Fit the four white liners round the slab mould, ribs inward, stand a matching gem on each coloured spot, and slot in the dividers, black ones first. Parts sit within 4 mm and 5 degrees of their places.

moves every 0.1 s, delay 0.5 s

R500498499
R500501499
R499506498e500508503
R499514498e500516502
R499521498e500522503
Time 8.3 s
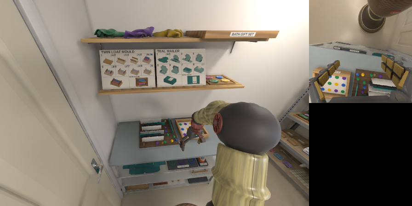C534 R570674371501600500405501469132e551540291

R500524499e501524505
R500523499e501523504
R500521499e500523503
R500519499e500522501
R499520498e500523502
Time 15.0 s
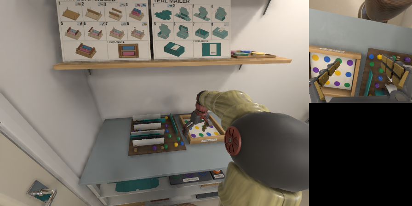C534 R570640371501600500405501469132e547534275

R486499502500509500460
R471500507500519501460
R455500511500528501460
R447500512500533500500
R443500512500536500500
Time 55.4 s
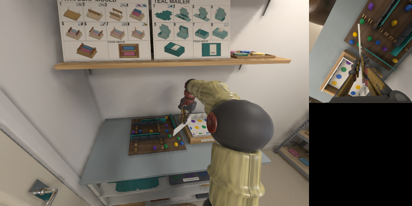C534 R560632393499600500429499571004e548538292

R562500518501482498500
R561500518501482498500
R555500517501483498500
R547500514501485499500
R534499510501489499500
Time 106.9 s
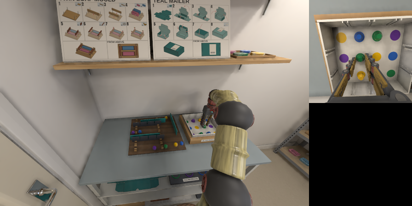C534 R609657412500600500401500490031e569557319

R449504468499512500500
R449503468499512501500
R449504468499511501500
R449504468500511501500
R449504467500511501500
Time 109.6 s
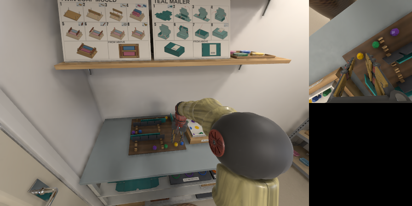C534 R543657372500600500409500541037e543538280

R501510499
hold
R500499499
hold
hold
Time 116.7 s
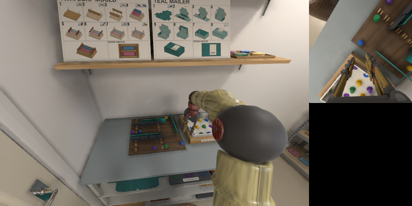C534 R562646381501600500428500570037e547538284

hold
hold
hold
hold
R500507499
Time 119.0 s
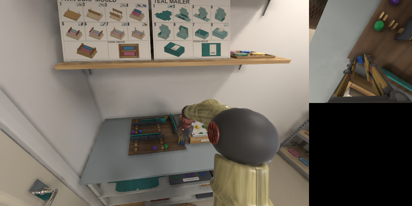C534 R554666374500600500434500575026e546540286

R511462515500510500500
R522480531499519500500
R531496543499527500500
R535506549500532500500
R535506549501532499500
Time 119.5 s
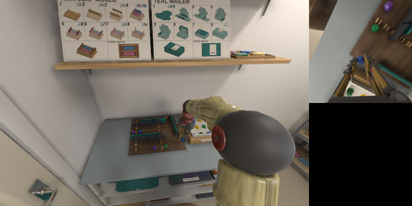C534 R554653374500600500435500576026e545537280

R532503543501529499500
R527503537501525499500
R520502527501519499500
R513501518501513499500
R506500508
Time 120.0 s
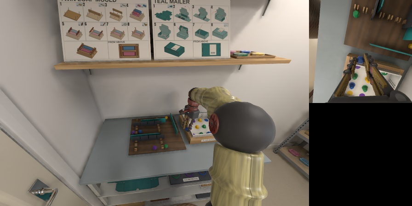C534 R566644390499600499466501594026e549540294

hold
hold
hold
R499512499
R499526500
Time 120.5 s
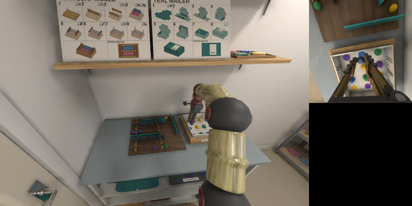C534 R578646407500600499505501600026e555548309

R498534499
R499529499
R499519498
R500510498
R500503499
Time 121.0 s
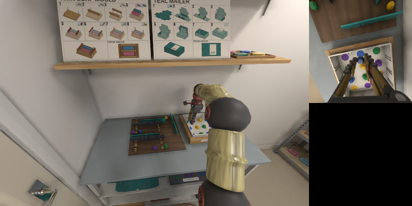C534 R579648409500600500506500600026e556548311

hold
R499499499
hold
R499499499500501500510
R499499499500501500505
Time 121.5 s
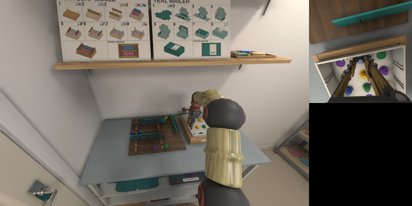C534 R578661408500600500506500600026e556552314

R499499499500500500500
hold
R500496499
R500490498
R500480499
R499464499
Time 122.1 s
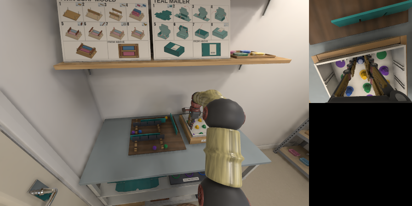C534 R578662409500600500507500600029e556552314

R497453497500500500506
R486457490
R472471482500499500500
R457487473500498500500
R448498468500498500500
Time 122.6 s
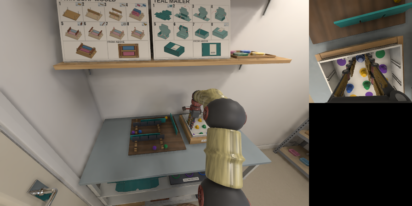C534 R578659408500600500507500600031e556551313

R444503465499498500500
R444504465
R445504465499498501500
R445504465
R445503465500498501500
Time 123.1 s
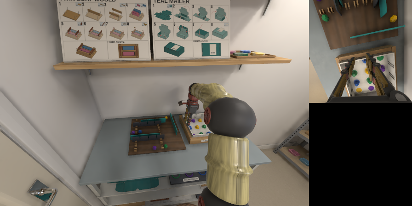C534 R565642401500600501505499600037e551544302

R444504465499498501500
R444506465499498501500
R447510467499498501500
R455517471
R464523477
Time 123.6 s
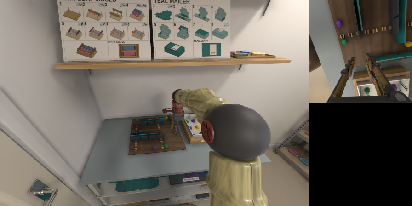C534 R537645384501600500502500600037e542538287

R476522485500499501500
R485516490
R494507495
hold
hold
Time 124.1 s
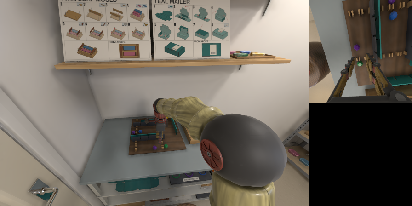C533 R511651368501600500499500600037e538537278

hold
hold
hold
R502499500
hold
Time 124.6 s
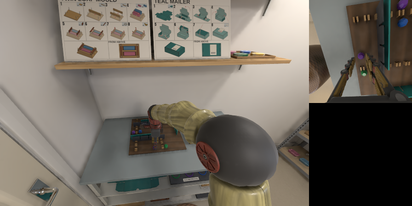C533 R505657364501600501498499600037e536538278

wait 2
R500506501
R498515502
R498519501
R500516500500500500483
R501509499
R501503499
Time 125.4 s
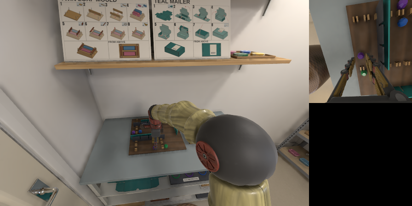C534 R505657365500600500498500600037e536538278

R501500499
hold
hold
hold
hold
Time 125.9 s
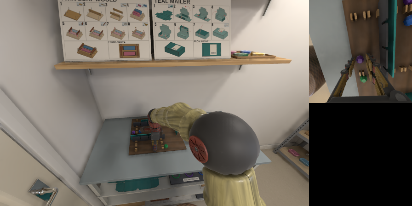C534 R504665365501600500498500600037e534539282

R501498499500500501492
hold
R502498500500500500500
hold
hold
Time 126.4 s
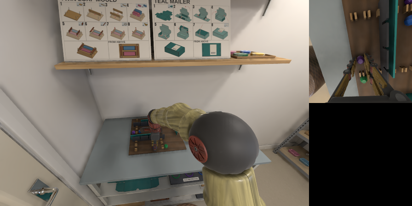C534 R504666365500600500498500600026e534539282

R500489499
R501478499
R501463499
R503456499
R510455502
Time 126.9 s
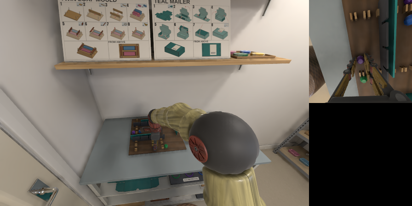C534 R505665365500600500498500600026e534539282

R520462506
R536477512
R551492517
R558501519
R559502519
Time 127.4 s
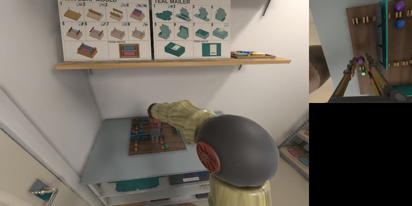C534 R505653365500600501498499600026e536537277

R559502518
R559501519501500499500
R559502519
R559502519
R558502519
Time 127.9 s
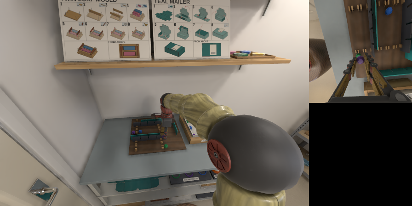C533 R524643372499600500498500600026e540536276

R557502518
R552502516
R545502514
R534501510
R522500506
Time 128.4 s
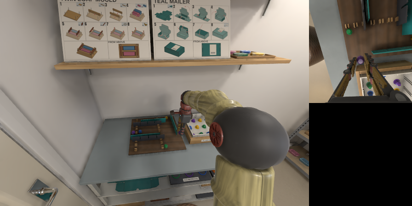C534 R554645381499600500498500600026e546538284

R510499502
hold
hold
hold
hold
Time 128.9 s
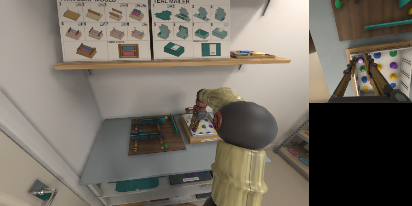C534 R578646389499600499498501600026e553541294

hold
R499498499
R498498499
hold
hold
hold
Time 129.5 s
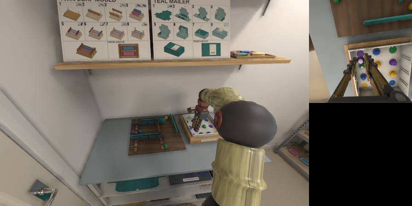C534 R581646390500600500498500600026e554541295

R499512498
R499526498
R499534498
R500530499
R500520498
R500511498
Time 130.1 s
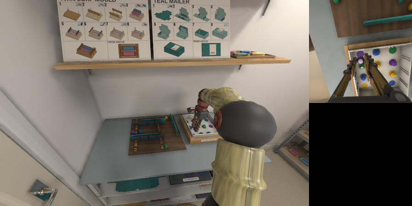C534 R580646390500600500498500600026e554541295

hold
hold
hold
R499499499500500500510
R499498499500500500505
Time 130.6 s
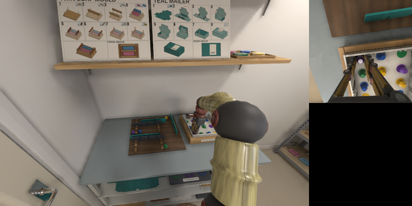C534 R580661389500600499498501600026e555544299

hold
hold
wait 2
R500494499
R500487500
R499473500
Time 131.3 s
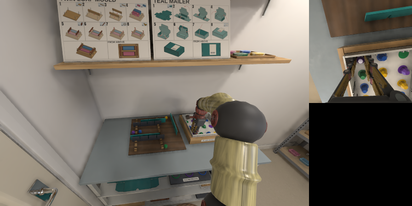C534 R580662390500600500498500600027e555545300

R499457499
R493453505500499500506
R483463517500498500500
R470481532500497500500
R460496543500496500500
